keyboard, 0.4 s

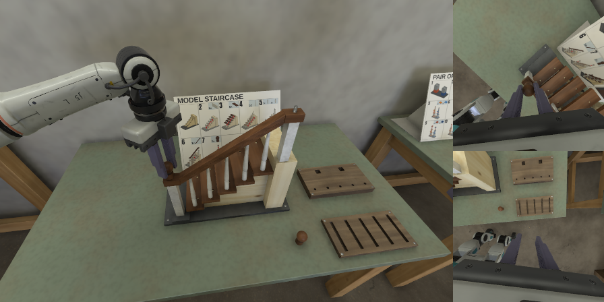R 412 282 195, 0 100 0, 99 0 -10, 38. L -155 395 356, 0 100 -1, 44 1 90, 29. Base. Head 6 43. Camera 1360, 0 68 73, 100 0 0

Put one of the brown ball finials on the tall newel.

L> f1 s1 e39 x3
